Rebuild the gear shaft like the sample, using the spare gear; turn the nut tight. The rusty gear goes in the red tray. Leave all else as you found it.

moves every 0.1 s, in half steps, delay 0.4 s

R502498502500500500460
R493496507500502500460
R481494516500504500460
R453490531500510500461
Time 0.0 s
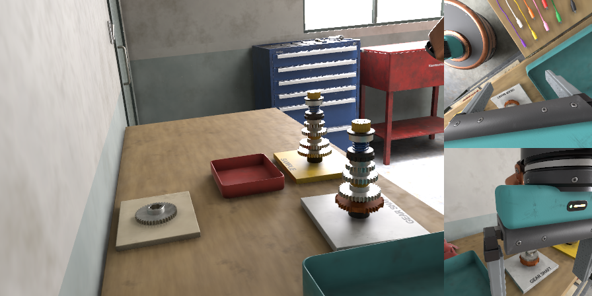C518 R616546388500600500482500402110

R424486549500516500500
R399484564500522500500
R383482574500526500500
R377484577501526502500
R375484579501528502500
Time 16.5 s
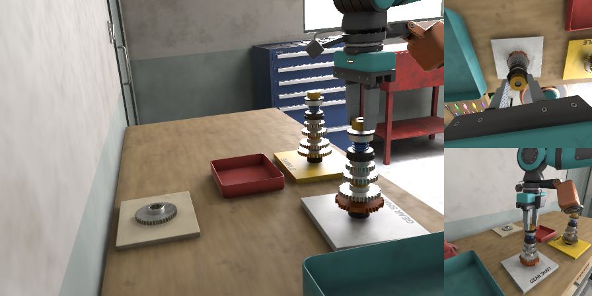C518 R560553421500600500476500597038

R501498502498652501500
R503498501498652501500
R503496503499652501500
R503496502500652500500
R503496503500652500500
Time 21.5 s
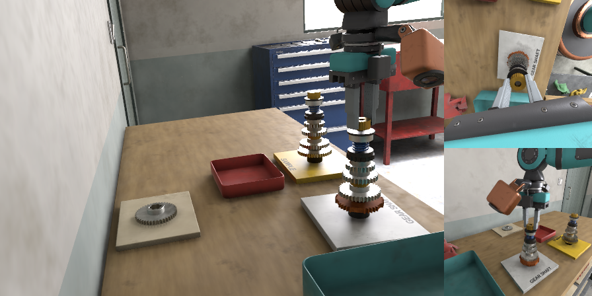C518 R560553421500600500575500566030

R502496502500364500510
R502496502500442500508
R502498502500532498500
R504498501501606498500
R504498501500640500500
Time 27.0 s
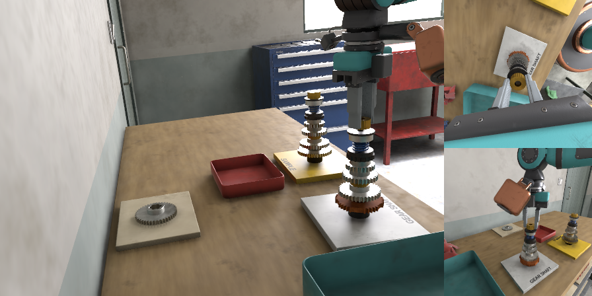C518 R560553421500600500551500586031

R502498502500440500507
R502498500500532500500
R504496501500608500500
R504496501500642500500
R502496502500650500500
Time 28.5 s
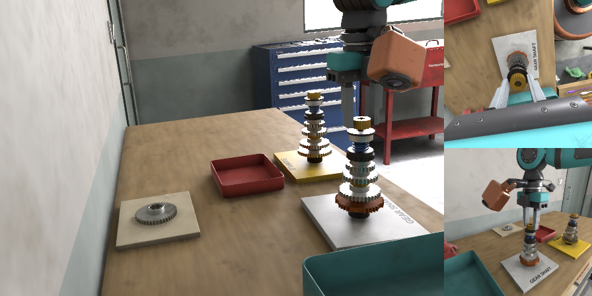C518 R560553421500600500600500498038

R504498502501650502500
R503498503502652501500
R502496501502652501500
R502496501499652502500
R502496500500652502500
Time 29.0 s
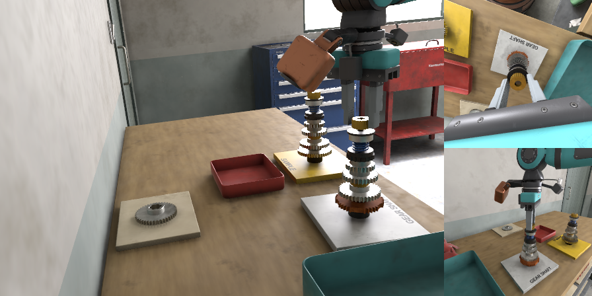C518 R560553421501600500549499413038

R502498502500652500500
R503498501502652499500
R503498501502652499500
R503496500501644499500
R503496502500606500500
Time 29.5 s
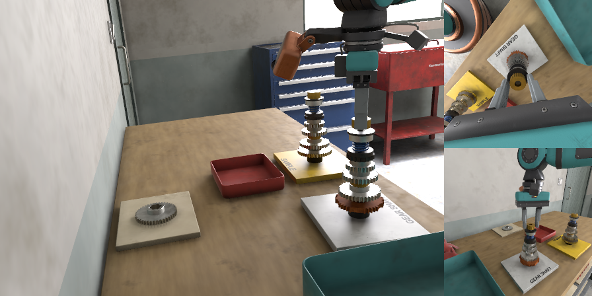C518 R560553421500600499448499414038

hold
R501498502
hold
hold
hold
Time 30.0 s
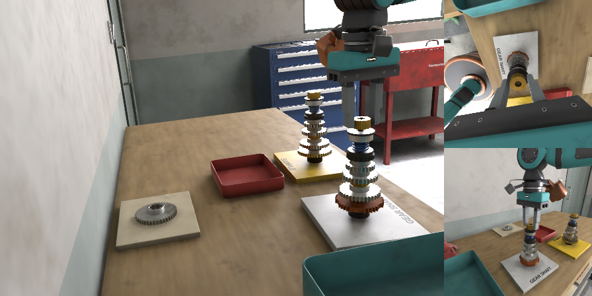C518 R560553421500600500401500483038

R504496503500454500462
R502496502500408500500
R502496500500366500500
R502496501500352500500
R502496501500348500500
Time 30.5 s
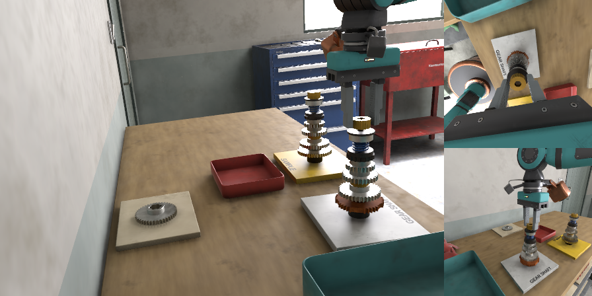C518 R560553421500600500402500482032

R501496501500348500500
R503496500500348500500
R503496501500348500500
R502496502498348500500
R502496502498348500500
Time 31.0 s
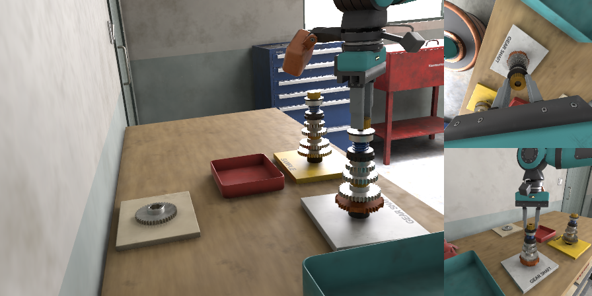C518 R560553421500600500468500405031

R502494500500348500500
R502494501500348500500
R502494501500348500500
R503494500499348499500
R503494501497350499500
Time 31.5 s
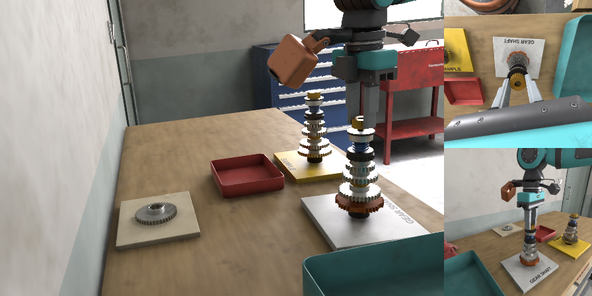C518 R560553421500600501566500425031

R503494501497350499500
R502494502498348500500
R502494500500348500500
R502494501500348500500
R502494501500348500500
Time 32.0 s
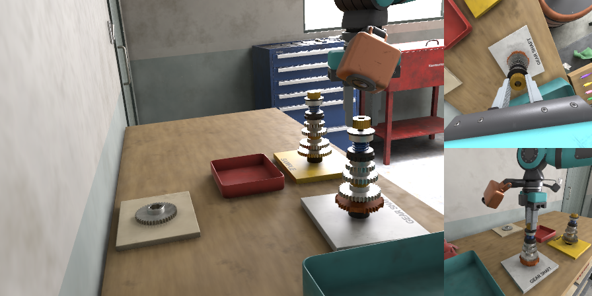C518 R560553421500600500600500509031

R503494500500348500500
R503494500500348500500
R503494501500348500500
R502494502502356500500
R502496502502394500500
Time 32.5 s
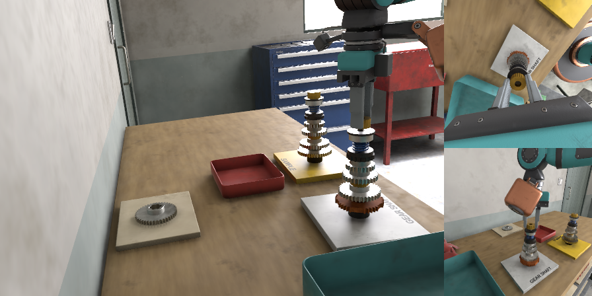C518 R560552421500600500542500591031

hold
R504498501500478500500
hold
R504496502
hold
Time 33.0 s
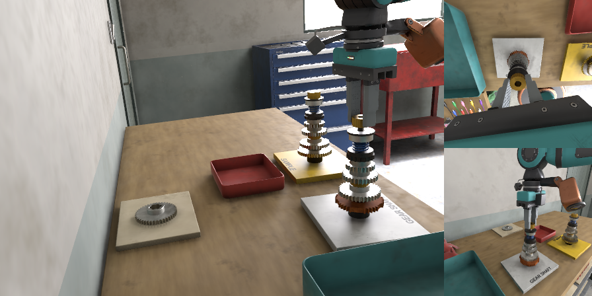C518 R560552421500600500459500591031

R502488501
R502476501
R501456503
R501436503
R487428500500506500500
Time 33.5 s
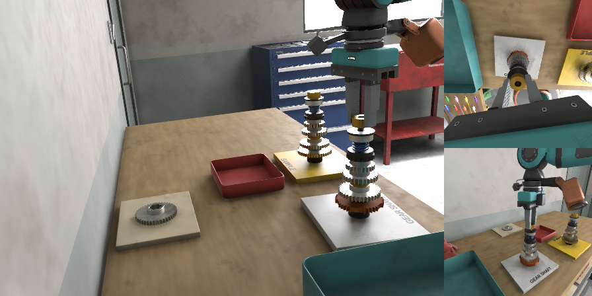C518 R560552421500600500457500590031

R463432498500514500500
R430452493500524500500
R399474492500534500500
R383500489500542500500
R383526490500546500500
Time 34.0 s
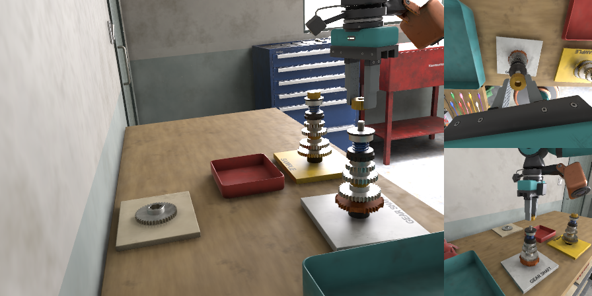C518 R558541421500600500459500591031

R395552490499548502500
R408574492500548502500
R422590493500548502500
R430604494500548502500
R438616495500548500500
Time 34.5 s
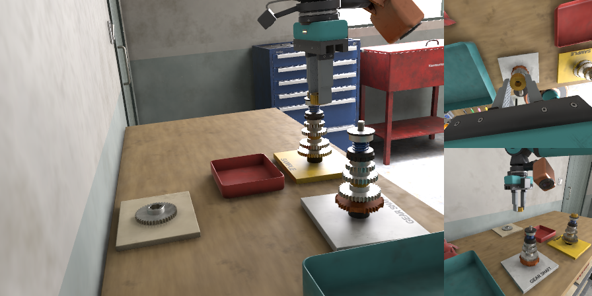C518 R535543418501600500488500599031

R444622495500548500500
R447628496500546500500
R448628496500544500500
R454630497500542500500
R459630496498538501500
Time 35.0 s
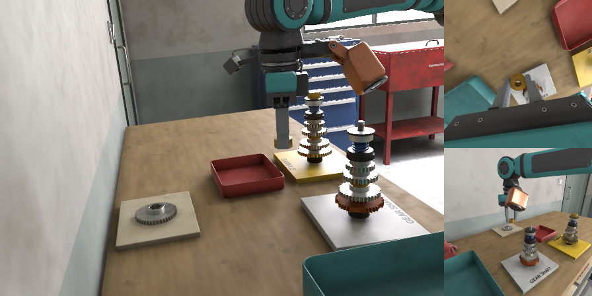C518 R522563417501600500518500598031

R467622498499532503500
R479604498499520503500
R489578501
R498548501500504500500
R501524502
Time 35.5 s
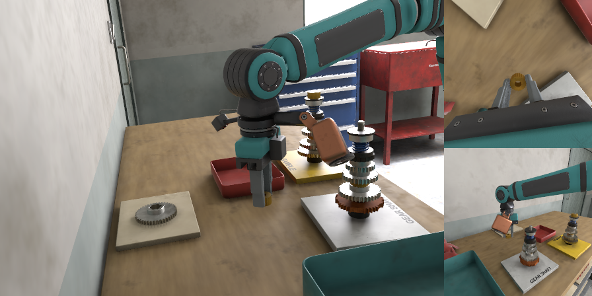C518 R513589416501600500545500589031

hold
hold
hold
R503500501500500500516
hold
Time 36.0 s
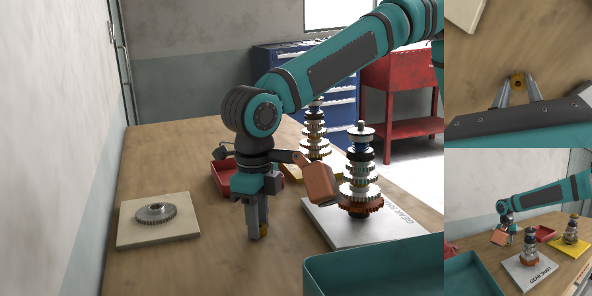C518 R511600416500600500550500587031

hold
hold
R501488502500502500500
R501476502500506500500
R506450503500516500500
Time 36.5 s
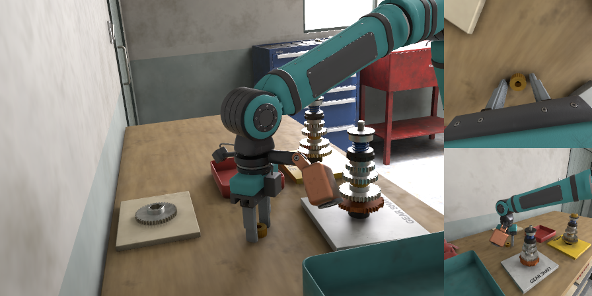C518 R511601416500600500550500587047

R516420504500526500500
R529392506500534500516
R542374506498540501500
R552368506498544501500
R560368507500546500500
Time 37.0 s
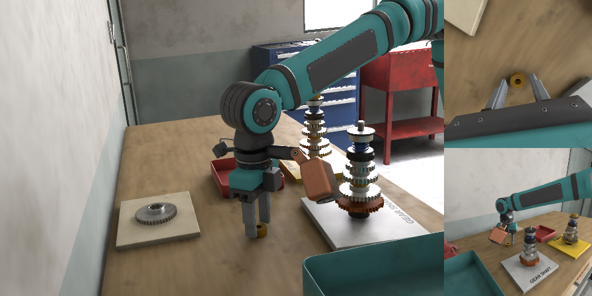C518 R512593416501600500557499582047

R565370508500548500500
R571376509500548500500
R575380510500548500500
R582388509500548500500
R590402511500546500500
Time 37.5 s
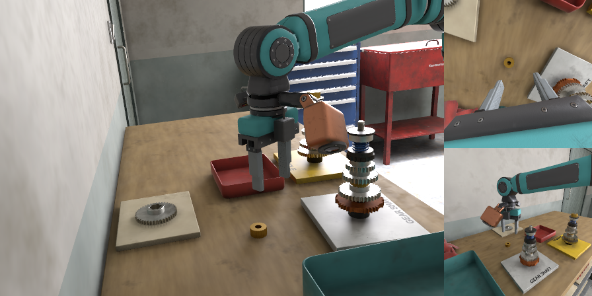C518 R521571417500600500577500564063

R600420512500546500500
R613446516500546500500
R625472515500546500500
R621504514500540500500
R602530512500532500500
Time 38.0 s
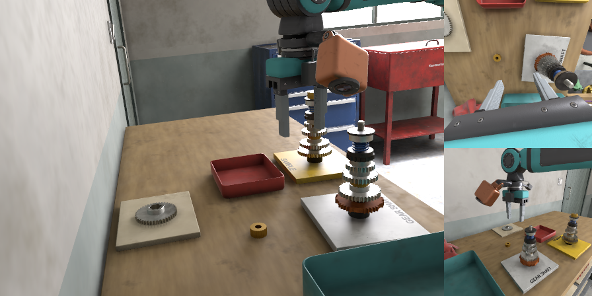C518 R537550419500600500594500535063

R569548510500522500500
R537552507
R518540504
R506524500
hold
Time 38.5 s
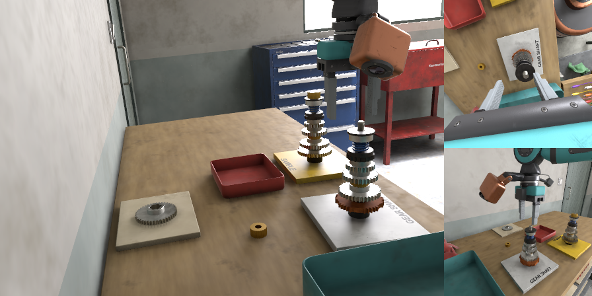C518 R559551421500600500600500508063

hold
R502498502500500500460
R502496502500500500460
R502496502500500500460
R504496502500500500490
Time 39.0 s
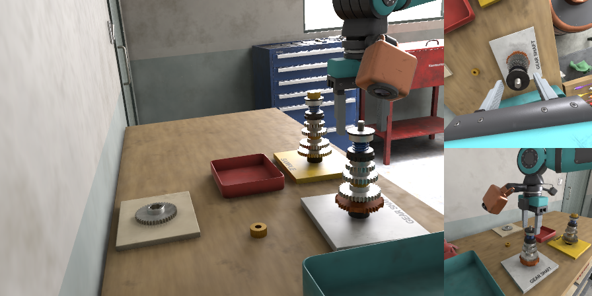C518 R560556421500600500600500507063

R504496502500500500490
R504498502500500500490
hold
hold
hold
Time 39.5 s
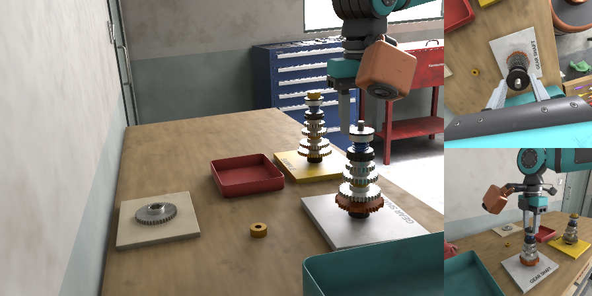C518 R560556421500600500600500507047

hold
R502484500
R502466500
R502438500
R502416504
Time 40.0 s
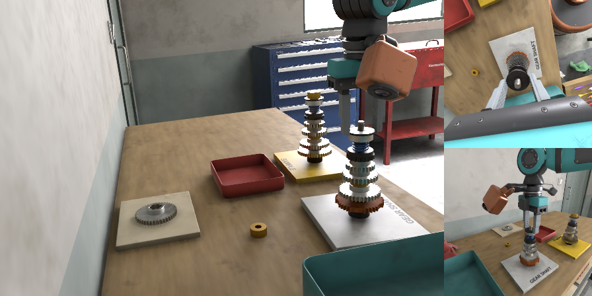C518 R560556421500600500600500507047

R499410510500502500500
R492418523500504500500
R480438551500512500500
R467460582500518500500
R458488606500526500500
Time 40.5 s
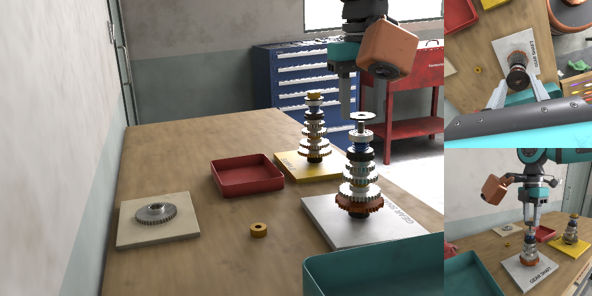C518 R560545421500600500600500507047

R455518615500532500500
R459554607500536500500
R465586590500538502500
R472612572502536502500
R479626554502536502500
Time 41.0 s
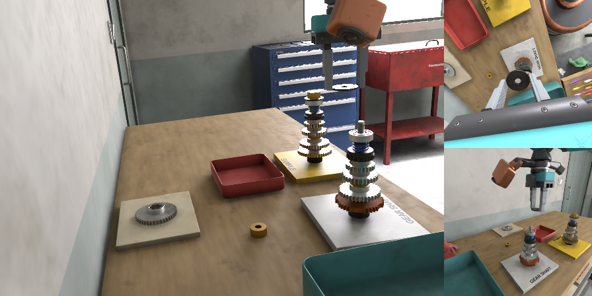C518 R554538436501600500600499494047

R485632542500534500500
R490636534500532500500
R493636530500530500500
R494638524501530502500
R494636522501528502500
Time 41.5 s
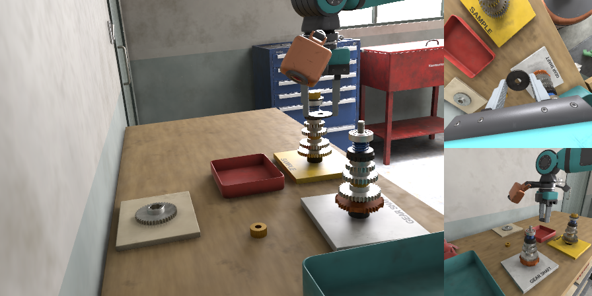C518 R547562451501600500595499467047

R493634519501524502500
R497616515500516500500
R499594510
R501562506498504501500
R504536502
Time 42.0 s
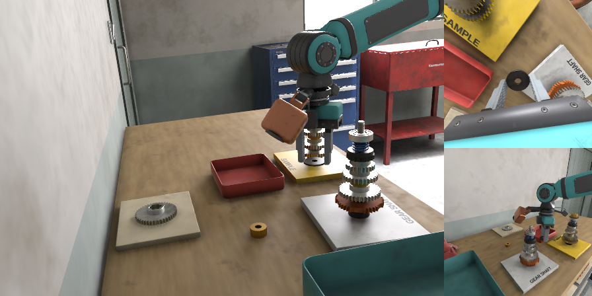C518 R545587455500600500587500451047

R503516501
hold
hold
hold
R501498502500500500516
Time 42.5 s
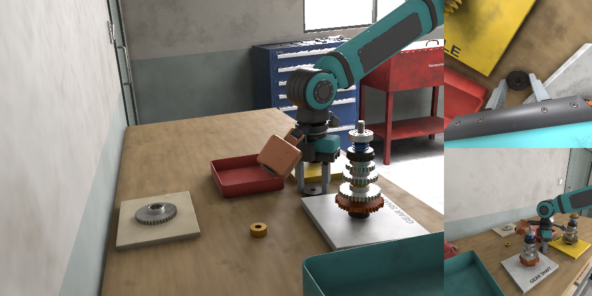C518 R545601456500600500585500447047

hold
hold
hold
R503488501
R503474501
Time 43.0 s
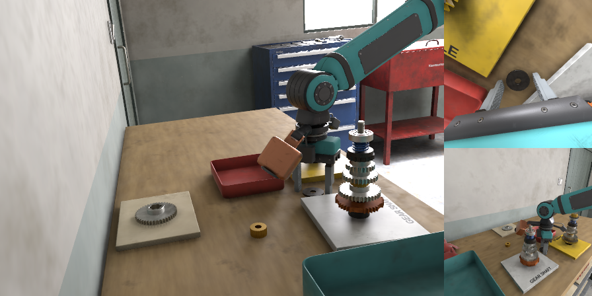C518 R545601456500600500585500447062

R505442497500502500500
R506408491500504500500
R508376483500504500494
R511356479500504500500
R513350473500504500500
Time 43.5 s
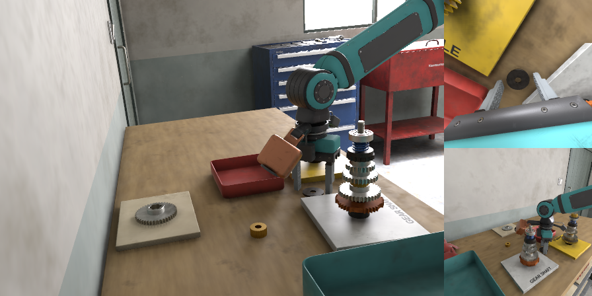C518 R545597456500600500585500447063

R517348468500506500500
R520352458500506500500
R524356450500506500500
R533370434500506500500
R540392417500506500500
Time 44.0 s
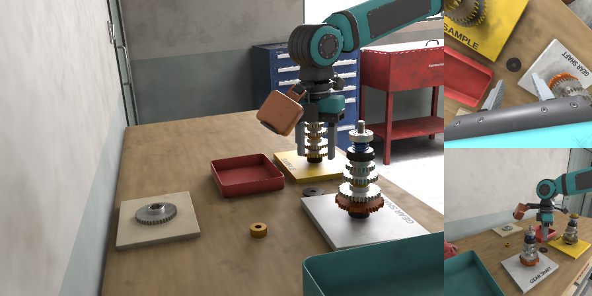C518 R547572451500600500583500445057

R547428396500506500500
R554468383500506500500
R550510389
R541544415
R526560448497502500500
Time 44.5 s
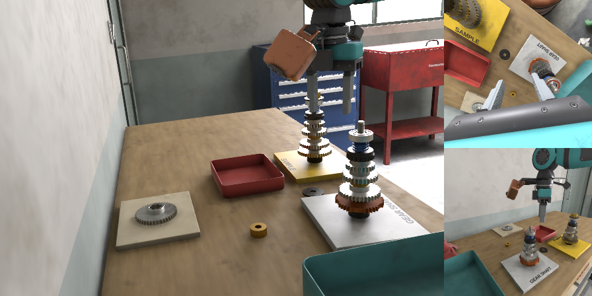C518 R554547435500600500581500441057

R515564476
R507550492
hold
R503510500500500500500
hold
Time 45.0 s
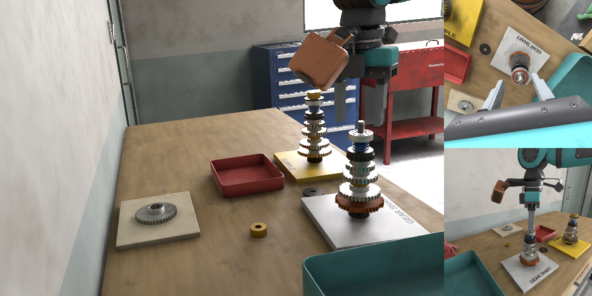C518 R560556421500600500579500439057

R503498500500500500460
R501498502500500500460
R501498502500500500460
R501498502500500500490
R501498502500500500490
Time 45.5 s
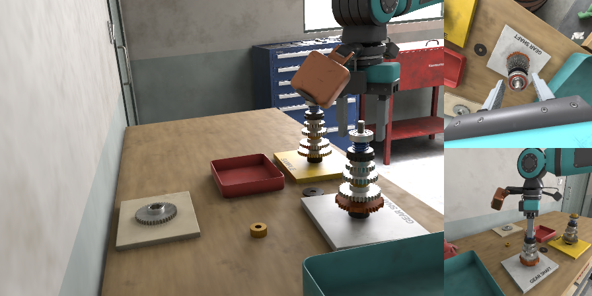C518 R560559421500600500579500439040

R501498502500500500490
hold
hold
hold
hold
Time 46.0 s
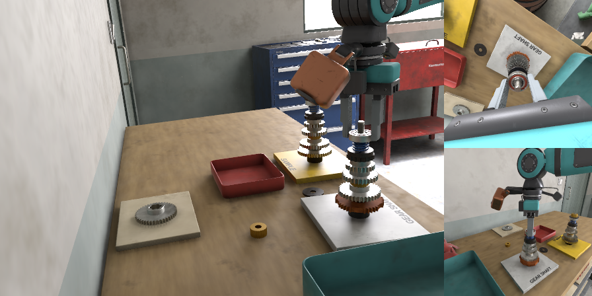C518 R560559421500600500579500439040

R504490502
R504482502
R504474502
R504462502
R502440503
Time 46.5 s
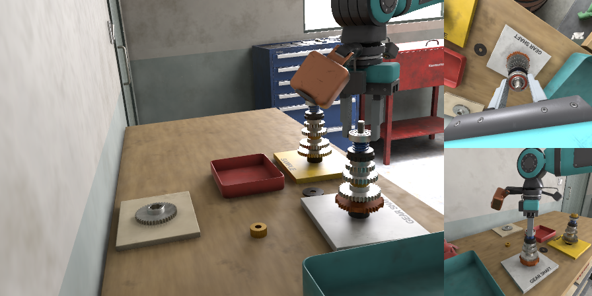C518 R560559421500600500579500439040

R502420503
R502412506
R503422513
R506436541500502500500
R512452574500504500500
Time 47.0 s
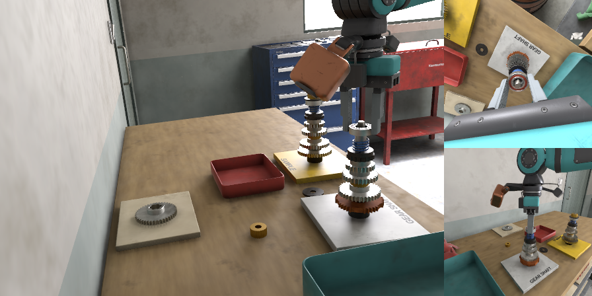C518 R560552421500600500579500439040

R516476606
R519504622500506500500
R519540620500506500500
R518574606501508502500
R514600587
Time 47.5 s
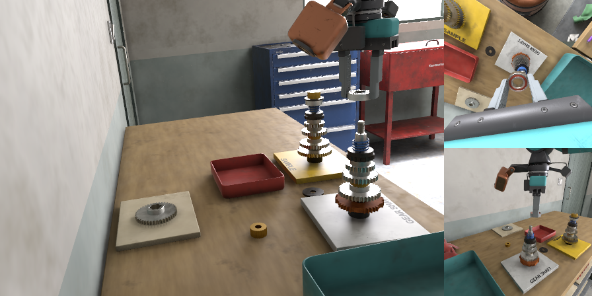C518 R561540433500600500578499438040

R511618569501506502500
R509628553500506500500
R508632543500508500500
R509634535
R508636530500506500500
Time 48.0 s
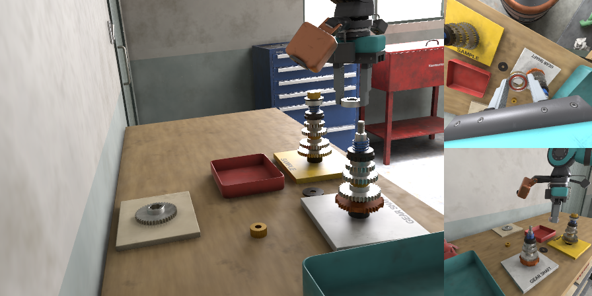C518 R564554450500600500576500435040

R507636526
R505634523500504500500
R505616517501504501500
R503594511
R503562506
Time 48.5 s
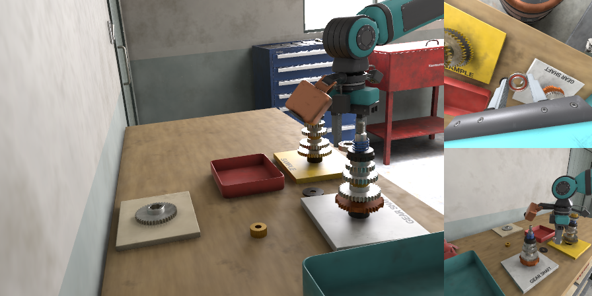C518 R565584458501600500573499431040

R503536503
hold
R503504500
hold
hold
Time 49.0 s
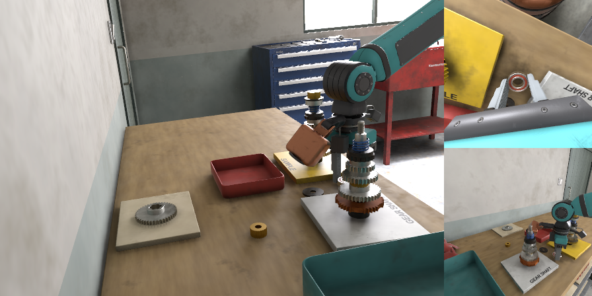C518 R565600459500600500572500430040

R501500501500500500517
hold
hold
hold
R501490501
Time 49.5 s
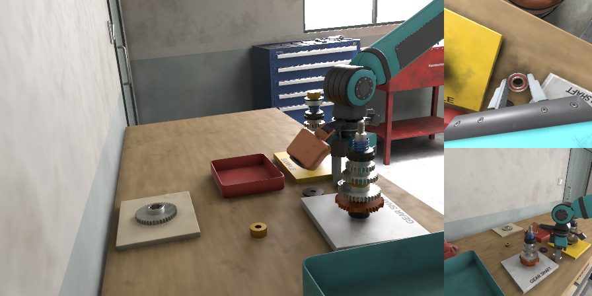C518 R565601459500600500572500430052

R503476500
R500448497500502500500
R500418492500504500500
R500390486500506500510
R500372480500506500500
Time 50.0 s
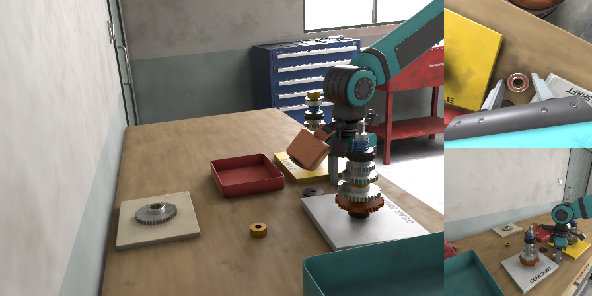C518 R565599459500600500572500430057

R499362476500508500500
R497360469500508500500
R495362462500508500500
R496364455500508500500
R493372442499508499500
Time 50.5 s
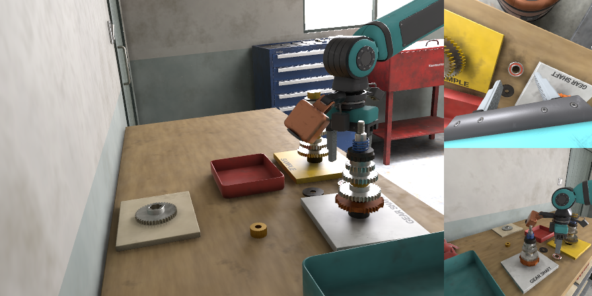C518 R565577456500600500569500427067

R493382427499508499500
R491404407498508499500
R489436390500508500500
R487474382
R485508382500506500500
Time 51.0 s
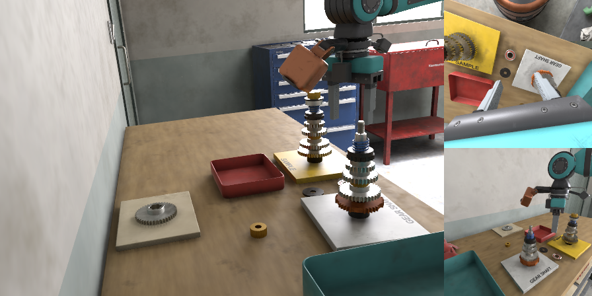C518 R563554447500600500565500424067

R490540404
R493566438
R498590470
R502608491
R503604500
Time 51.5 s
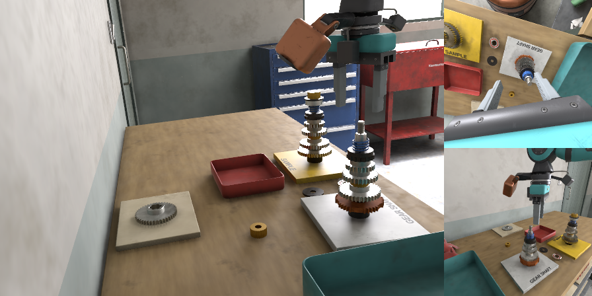C518 R560549425500600501561500421067

R503586500
R503556502
hold
hold
R502500501
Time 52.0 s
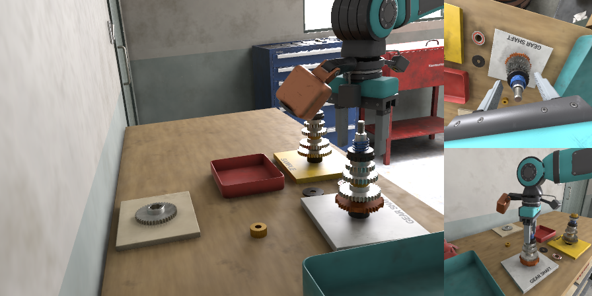C518 R560568421501600500561500421067

R502498501499500502460
R502498501500500500460
R502496501500500500460
R502496501500500500490
R502496501500500500490
